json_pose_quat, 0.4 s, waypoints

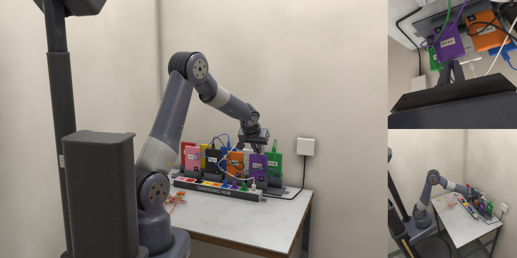R 602 -259 185, 65 -12 -75, 18 98 0, 12. Base. Camera -804 -391 590, 94 27 -22, 27 -96 -1
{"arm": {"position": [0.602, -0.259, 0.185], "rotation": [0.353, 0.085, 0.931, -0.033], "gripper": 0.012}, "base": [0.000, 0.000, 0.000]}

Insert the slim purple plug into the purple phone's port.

{"arm": {"position": [0.601, -0.259, 0.171], "rotation": [0.342, 0.086, 0.935, -0.030], "gripper": 0.000}}
